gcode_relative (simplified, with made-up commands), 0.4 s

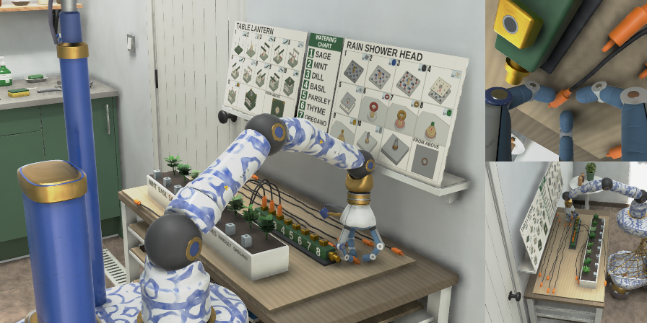R 614 76 866, -13 -16 -98, 99 7 -14, 29, tips 0 -23 133, 19 11 133, -20 12 132. Base. Camera -423 -1028 1623, 50 81 -31, 85 -53 0

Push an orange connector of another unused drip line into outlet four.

G91 G1 X0.0 Y-0.3 Z-2.1 A0.1 B-0.2 C0.0 S29.6
M100 (index) 0.9 0.5 0.3
